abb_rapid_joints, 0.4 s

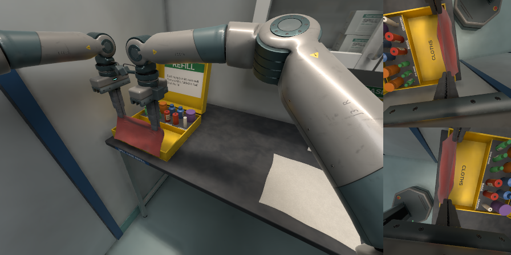R joints 115 -2 -105 72 -62 83 10, 615 115 139, 0 0 -100, 86 -52 0, 2. L joints 117 32 -117 73 -65 86 94, 712 273 139, -1 0 -100, -85 52 1, 2. Torso joints 537. Base. Head -2 36. Camera 144 -1 478, 81 -3 -59, -4 -100 0
T_ROB_R: MoveAbsJ [114.6,-2.3,-105.1,71.6,-61.8,83.3,10.1], vmax, fine, tool0;
T_ROB_R: g_MoveTo 2.2;
T_ROB_L: MoveAbsJ [117.0,31.8,-117.0,73.2,-64.8,86.0,93.8], vmax, fine, tool0;
T_ROB_L: g_MoveTo 2.4;
Set_torso [537.2];
Set_base [0.0,0.0,0.0];
Set_head [-2.1,36.0];

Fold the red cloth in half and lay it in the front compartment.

T_ROB_R: MoveAbsJ [112.5,-1.5,-106.2,69.2,-63.3,83.0,7.1], vmax, fine, tool0;
T_ROB_R: g_MoveTo 0.2;
T_ROB_L: MoveAbsJ [114.3,28.5,-116.9,68.4,-65.5,84.9,92.5], vmax, fine, tool0;
T_ROB_L: g_MoveTo 0.4;
Set_base [0.0,0.1,0.0];
